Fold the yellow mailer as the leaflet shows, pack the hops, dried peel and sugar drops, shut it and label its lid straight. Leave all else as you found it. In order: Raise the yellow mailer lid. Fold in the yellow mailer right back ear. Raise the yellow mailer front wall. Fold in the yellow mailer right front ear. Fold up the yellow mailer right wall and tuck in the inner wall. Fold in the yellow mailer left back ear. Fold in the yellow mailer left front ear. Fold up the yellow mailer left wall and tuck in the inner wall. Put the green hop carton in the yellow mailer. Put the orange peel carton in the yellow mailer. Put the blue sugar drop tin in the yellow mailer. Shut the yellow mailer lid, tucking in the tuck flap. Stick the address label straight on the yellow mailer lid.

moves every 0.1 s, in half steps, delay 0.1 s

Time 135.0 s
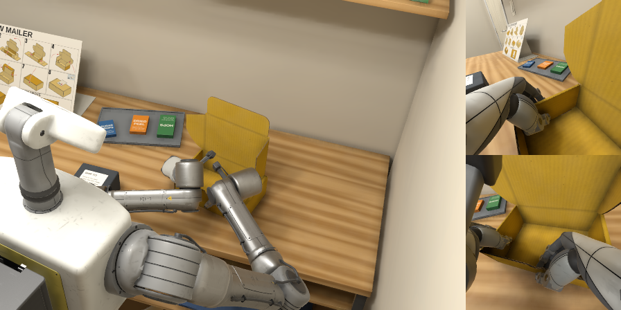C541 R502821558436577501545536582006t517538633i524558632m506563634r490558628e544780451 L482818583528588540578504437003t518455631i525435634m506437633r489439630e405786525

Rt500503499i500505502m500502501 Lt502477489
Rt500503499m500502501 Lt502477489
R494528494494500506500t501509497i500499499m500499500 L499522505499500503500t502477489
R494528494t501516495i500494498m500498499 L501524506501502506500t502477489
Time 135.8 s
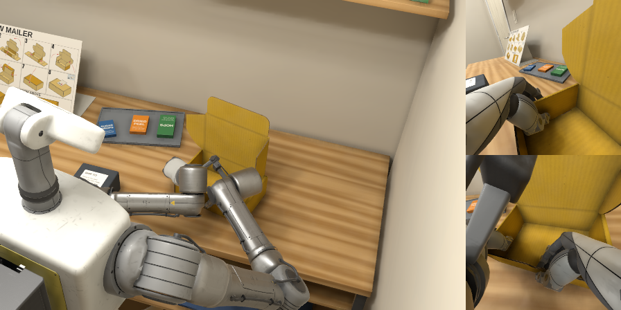C541 R502821558436577500544536582003t517539633i523555632m506561633r490558627e544779451 L483818583522587544578512438003t518453630i525433634m506436633r489439630e408786524

Rt501514495i500502501m500501500 L500536507501502506500t502479491
Rt501511496i501504501r499507504 Lt501480491
Rt500509497i501504501m500502500 Lt501480491
Rt500508498i501504501m500502501r499508504 Lt501481491
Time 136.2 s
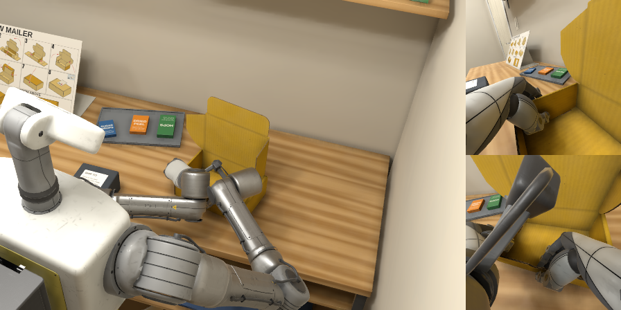C541 R502821558436577500544536582004t517539633i523557632m506562633r490558627e544779451 L483819583519586547577517438002t519452630i525431634m506435633r489438630e409785524

Rt500509498i500502501 Lt501481491
Rt501512496i500499500m500499500r499507504 Lt501481491
Rt501512496m500499500r500507504 Lt501481491
R495528496t500509497i501500500m499500500r500508504 L497530511490502495500t501481491
R494526494t500502500i501505502m500503501 L496526512483502484500t501481491
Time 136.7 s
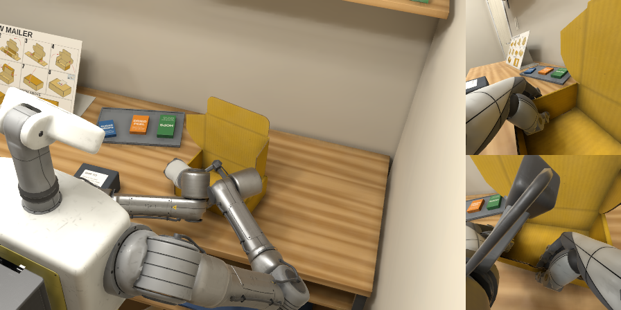C541 R502821558436577500544537582005t517539633i524558633m506563634r490559626e544779451 L483819583520586547577516438002t519452630i525431634m506435633r489438630e409785524

R494526494t499496501i501508502m500504501r499508504 L496522512480502479500t501481491
R494526494t499495501 L496520512480502479500t501480491
Ri500504501m500504502r499509505 L495516510481504481500t502479491e473506505
Rt499497501r499511506 L496514509483504480500t502479490
